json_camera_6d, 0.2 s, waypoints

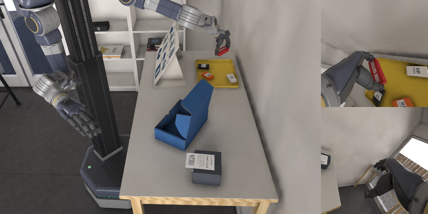R -236 82 933, 46 86 22, 58 -11 -81, 88, tips 15 -5 125, 21 98 126, 4 98 125, -12 99 122, -28 99 105. L 369 -341 1641, 6 75 66, -74 48 -47, 84, tips 15 2 124, 23 -96 125, 6 -97 125, -10 -42 56, -22 -41 51. Base. Camera 1768, -5 -76 -65
{"right": {"position": [-0.236, 0.082, 0.933], "rotation": [0.671, -0.499, 0.549, 0.580, -0.108, -0.807], "gripper": 0.088, "thumb": [0.015, -0.005, 0.125], "index": [0.021, 0.098, 0.126], "middle": [0.004, 0.098, 0.125], "ring": [-0.012, 0.099, 0.122], "little": [-0.028, 0.099, 0.105]}, "left": {"position": [0.369, -0.341, 1.641], "rotation": [0.669, 0.460, -0.583, -0.741, 0.476, -0.474], "gripper": 0.084, "thumb": [0.015, 0.002, 0.124], "index": [0.023, -0.096, 0.125], "middle": [0.006, -0.097, 0.125], "ring": [-0.010, -0.042, 0.056], "little": [-0.022, -0.041, 0.051]}, "base": [0.000, 0.000, 0.000]}

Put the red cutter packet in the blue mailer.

{"right": {"position": [-0.236, 0.083, 0.934], "rotation": [0.670, -0.501, 0.548, 0.580, -0.108, -0.807], "gripper": 0.088, "thumb": [0.015, -0.005, 0.125], "index": [0.021, 0.098, 0.126], "middle": [0.004, 0.098, 0.125], "ring": [-0.012, 0.099, 0.122], "little": [-0.028, 0.099, 0.105]}, "left": {"position": [0.357, -0.326, 1.601], "rotation": [0.569, 0.516, -0.640, -0.820, 0.411, -0.397], "gripper": 0.069, "thumb": [0.016, -0.016, 0.125], "index": [0.023, -0.085, 0.126], "middle": [0.006, -0.087, 0.125], "ring": [-0.010, -0.043, 0.056], "little": [-0.021, -0.041, 0.051]}, "base": [0.000, 0.000, 0.000]}
